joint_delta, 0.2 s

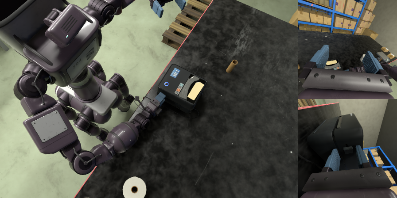R joints 67 36 -80 96 -141 -17 -70, 553 120 101, 11 99 0, 0 0 100, 46. L joints 15 83 45 143 74 -51 -131, 462 291 543, 89 -46 -7, -45 -89 12, 94. Torso joints 200. Camera 721 -281 1140, -20 32 -93, 84 54 0

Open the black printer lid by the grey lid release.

R503488502492502505500491 L500501500500500500501500
